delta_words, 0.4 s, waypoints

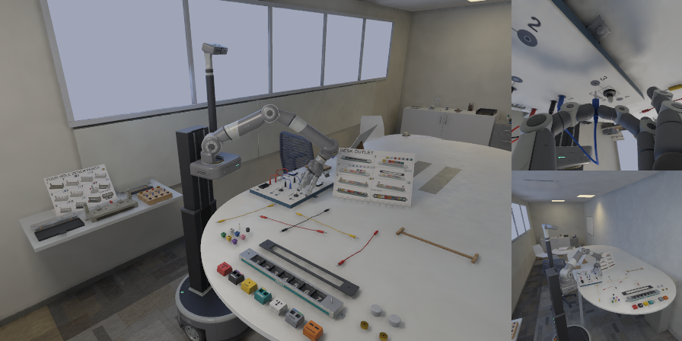R 250 721 1672, -60 80 -7, 3 -7 -100, 4, tips 0 -16 158, 30 94 176, 0 12 160, -30 95 176. Base. Camera 798, -1 35 94, 100 2 0

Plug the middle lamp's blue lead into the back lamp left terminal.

R down 6 tipaway 0 close 4t500514490i500500500m500478487r500500500 B500500500
